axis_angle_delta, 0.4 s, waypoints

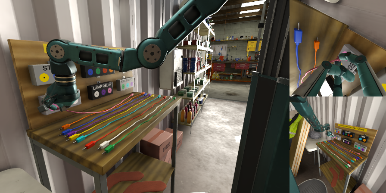R 665 135 79, 67 -31 -68, 62 -28 74, 21, tips 0 30 106, 11 6 150, -12 7 151. Base. Camera 203 560 267, 25 -93 -27, -97 -25 -2

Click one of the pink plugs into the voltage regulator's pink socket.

position: 1.9 -0.5 -0.1; rotation: 0.04 -0.97 -0.25 0.2; gripper: 0.6; index: -1.7 -0.9 -1.1; middle: 1.5 -0.9 -0.9
base: 0.0 0.0 0.0
